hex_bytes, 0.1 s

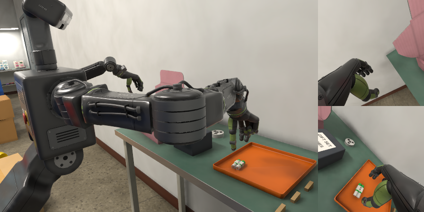R 240 340 729, 0 100 0, 67 0 74, 64, tips 15 7 125, 24 86 126, 6 86 125, -10 40 66, -21 39 59. L -155 269 1368, 14 98 11, -77 18 -61, 50, tips 15 -15 124, 21 -79 125, 4 -80 125, -12 -80 122, -27 -82 109. Base. Camera 435, -2 26 97, 100 8 0

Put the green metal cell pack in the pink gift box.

80D8028A88008008005528008008008008008008008008008008008008008008008008008008008008007C0800800800800800800800800800800800800800800800800800800
